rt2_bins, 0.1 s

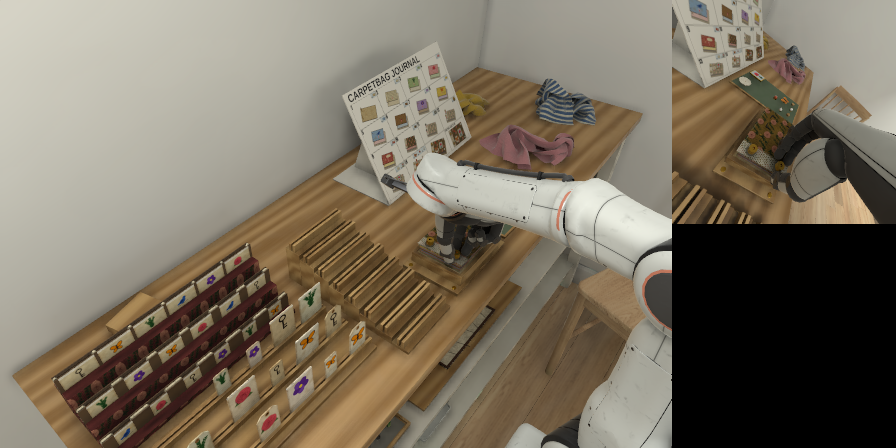R 447 -268 882, 0 -1 -100, -2 -100 1, 21, tips 21 45 177, 34 88 178, 9 88 178, -14 58 94, -30 56 84. Base. Camera 92 474 1634, 52 -56 -65, -75 -66 -3

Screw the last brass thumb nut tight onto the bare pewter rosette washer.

0 128 128 128 129 128 145 215 128 128 128 128 128 128 128 128 128 128 128 128 128 128 128 128 128 128
